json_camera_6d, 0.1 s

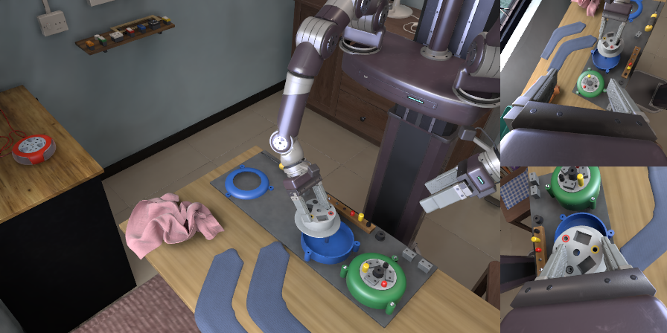R 185 125 1143, 42 89 18, -74 45 -49, 64. L 389 62 877, -67 48 56, 46 -32 83, 94. Base. Camera 976, 0 -75 -67
{"right": {"position": [0.185, 0.125, 1.143], "rotation": [0.519, -0.074, -0.852, -0.743, 0.453, -0.492], "gripper": 0.064}, "left": {"position": [0.389, 0.062, 0.877], "rotation": [-0.578, -0.816, 0.003, 0.461, -0.323, 0.826], "gripper": 0.094}, "base": [0.000, 0.000, 0.000]}

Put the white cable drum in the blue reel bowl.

{"right": {"position": [0.188, 0.128, 1.140], "rotation": [0.519, -0.074, -0.851, -0.743, 0.453, -0.493], "gripper": 0.055}, "left": {"position": [0.389, 0.062, 0.877], "rotation": [-0.577, -0.816, 0.003, 0.461, -0.323, 0.827], "gripper": 0.094}, "base": [0.000, 0.000, 0.000]}
